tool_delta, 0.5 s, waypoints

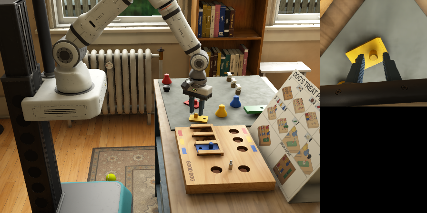R 151 706 1357, -1 100 0, -81 -1 58, 32. Base. Camera 751, 0 45 89, 100 0 0

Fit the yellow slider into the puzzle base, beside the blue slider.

R501500508500500500468 B500500500
